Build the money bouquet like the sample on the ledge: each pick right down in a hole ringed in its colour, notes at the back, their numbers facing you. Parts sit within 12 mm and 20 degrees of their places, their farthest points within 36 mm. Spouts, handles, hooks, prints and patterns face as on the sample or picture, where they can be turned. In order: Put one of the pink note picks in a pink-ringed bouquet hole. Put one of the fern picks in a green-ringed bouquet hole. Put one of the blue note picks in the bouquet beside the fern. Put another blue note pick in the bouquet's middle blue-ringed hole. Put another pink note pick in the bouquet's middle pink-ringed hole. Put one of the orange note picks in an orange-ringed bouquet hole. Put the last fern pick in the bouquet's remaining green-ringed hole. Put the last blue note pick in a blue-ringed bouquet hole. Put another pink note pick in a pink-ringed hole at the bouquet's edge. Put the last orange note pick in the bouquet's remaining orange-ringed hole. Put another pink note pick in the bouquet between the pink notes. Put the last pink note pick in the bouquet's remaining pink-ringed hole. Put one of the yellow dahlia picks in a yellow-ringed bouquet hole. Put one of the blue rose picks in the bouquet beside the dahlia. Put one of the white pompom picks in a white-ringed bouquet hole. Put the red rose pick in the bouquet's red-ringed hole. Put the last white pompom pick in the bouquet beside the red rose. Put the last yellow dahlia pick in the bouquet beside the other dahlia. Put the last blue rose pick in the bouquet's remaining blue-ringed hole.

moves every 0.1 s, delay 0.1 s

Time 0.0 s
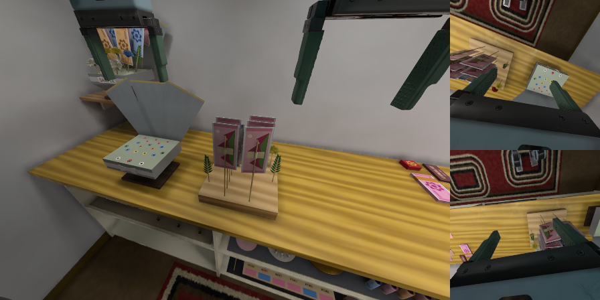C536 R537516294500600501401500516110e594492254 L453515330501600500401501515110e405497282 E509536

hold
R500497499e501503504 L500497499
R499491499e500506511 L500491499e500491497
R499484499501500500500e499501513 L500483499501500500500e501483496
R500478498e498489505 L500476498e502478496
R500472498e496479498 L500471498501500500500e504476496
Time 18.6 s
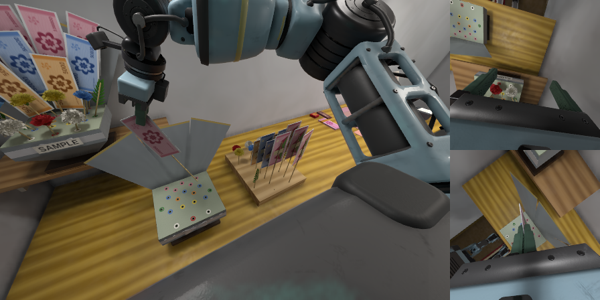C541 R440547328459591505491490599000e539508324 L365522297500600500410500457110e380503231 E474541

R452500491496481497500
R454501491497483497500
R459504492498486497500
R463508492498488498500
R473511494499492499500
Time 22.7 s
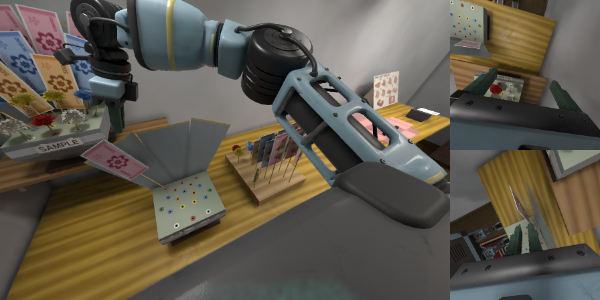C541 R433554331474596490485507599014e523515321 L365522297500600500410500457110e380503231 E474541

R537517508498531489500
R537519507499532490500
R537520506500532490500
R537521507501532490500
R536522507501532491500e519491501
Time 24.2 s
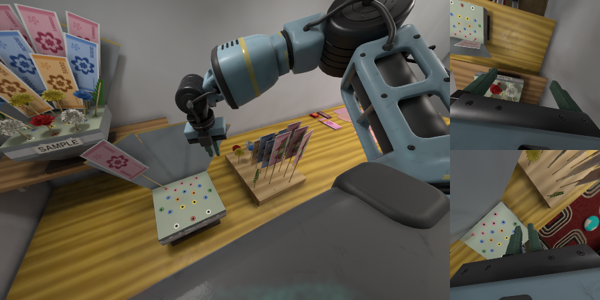C541 R493588341521597514597481485014e554508326 L365522297500600500410500457110e380503231 E474541

R537523506513531496500e517520510
R537523506514530497500e519522509
R538524507515529498500e521525509
R539527507515528499500e524532509
R537529508514525499500e524533508
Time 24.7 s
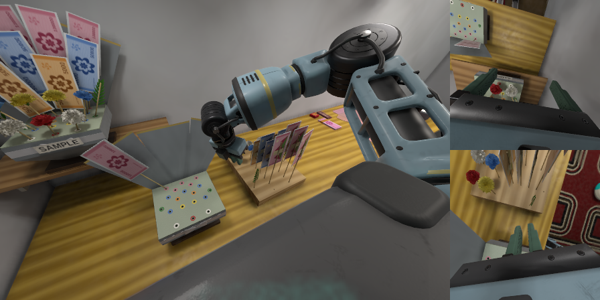C541 R512600345535591522575487435014e562518330 L365522297500600500410500457110e380503231 E474541

R531525510511518499500e519524504
R524522508507511500500e517522503
R518517506504506500500e515519501
R512511504e509512500
hold
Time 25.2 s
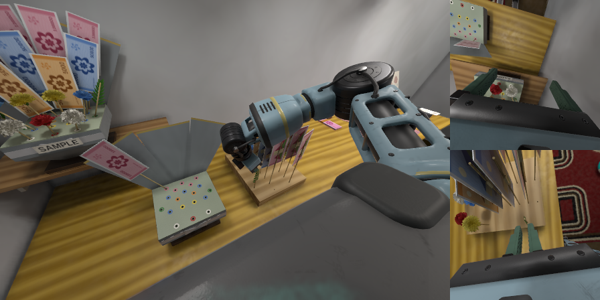C541 R528613349543587526551500414014e574532332 L365522297500600500410500457110e380503231 E474541

R501502500500500500500
R499500500
hold
R501501500500496500509
R502503500500489500500e511508499
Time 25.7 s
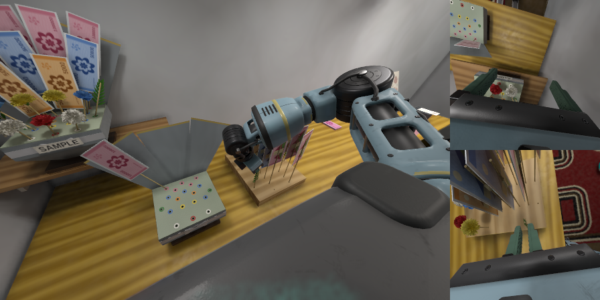C541 R529614350543587526551501414014e574533332 L365522297500600500410500457110e380503231 E474541

R503504500500488500500
R504506501500493500500
R505510504
R507517506e506515500
R508519506e508520500
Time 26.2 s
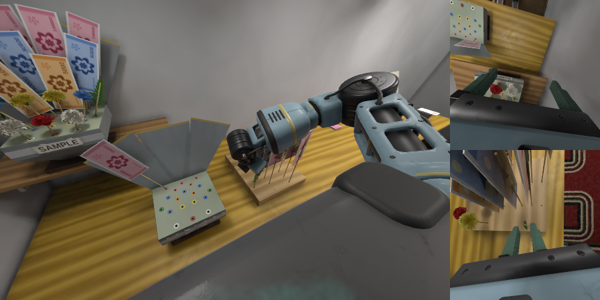C541 R531618351539586532562501422023e579539332 L365522297500600500410500457110e380503231 E474541

R508516506e507517499
R505510504e504509499
Re501503500
hold
hold
